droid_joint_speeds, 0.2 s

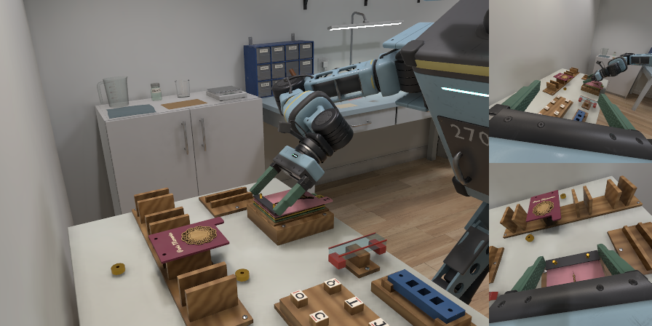R joints 102 51 -88 133 -161 82 85, 534 -194 73, 80 1 -60, 1 -100 0, 99. L joints 8 72 39 127 -41 45 -60, 433 292 286, 47 -87 -13, -88 -45 -17, 110. Torso joints 342. Base. Camera 890 516 451, -37 -86 -35, -91 42 -6

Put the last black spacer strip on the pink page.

[-0.01, 0.01, 0.00, 0.01, -0.02, 0.00, 0.01, 0.19, 0.00, 0.00, 0.00, 0.00, 0.00, 0.00, 0.00, 0.00, 0.000, 0.000, 0.000, 0.00]
